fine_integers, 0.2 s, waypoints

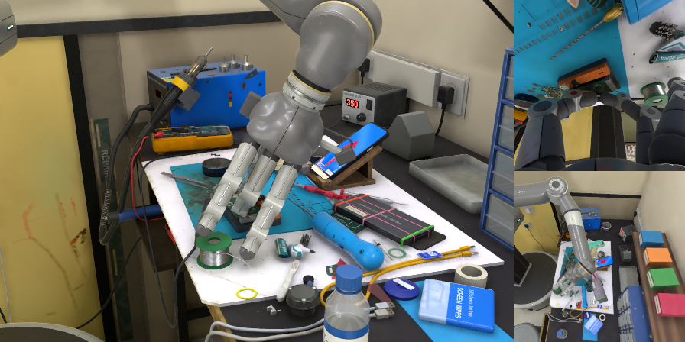R 488 -89 30, -45 14 -88, -30 -95 1, 3, tips 0 -15 158, 30 117 163, 0 11 160, -30 117 164. Base. Camera 402 -833 381, 13 92 -37, 99 -15 -1
48796,-8915,2980,-29486,4558,7449,305,0,-1532,15774,3034,11721,16295,0,1104,16035,-3034,11667,16351,0,0,0

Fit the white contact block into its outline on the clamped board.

48803,-8914,3278,-29483,4557,7459,0,0,-1392,15717,3034,11572,16415,0,930,15900,-3034,11581,16393,-12,0,2
